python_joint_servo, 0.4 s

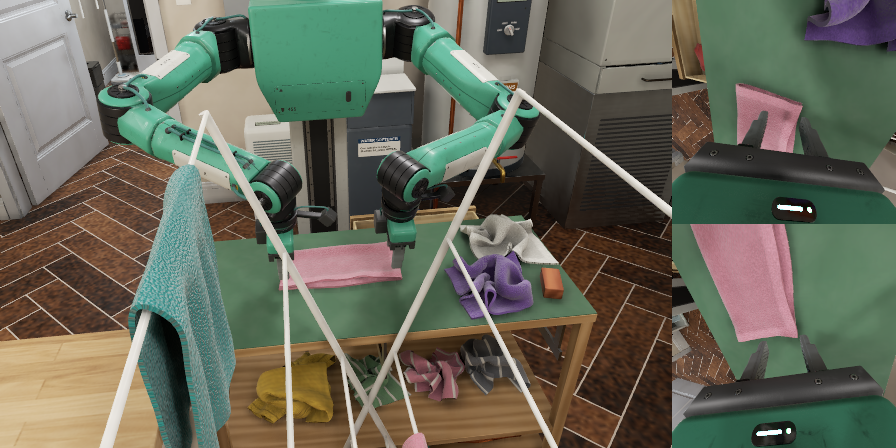R joints 85 25 -98 79 99 -89 -36, 617 -120 904, -27 -2 -96, 96 -2 -27, 47. L joints 71 23 -76 79 -95 102 144, 612 105 903, -28 0 -96, 96 -2 -28, 47. Torso joints 650. Base. Camera 1498 -81 1531, -85 7 -53, 10 99 -4
right.servo_j([1.483, 0.437, -1.702, 1.379, 1.730, -1.561, -0.622])
right.gripper.move(0.047)
left.servo_j([1.248, 0.407, -1.330, 1.378, -1.657, 1.779, 2.511])
left.gripper.move(0.047)
torso.move(0.650)
base.move(0.000, 0.000, 0.000)

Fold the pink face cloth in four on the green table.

right.servo_j([1.514, 0.471, -1.687, 1.457, 1.702, -1.549, -0.577])
right.gripper.move(0.050)
left.servo_j([1.272, 0.432, -1.319, 1.443, -1.677, 1.769, 2.544])
left.gripper.move(0.050)
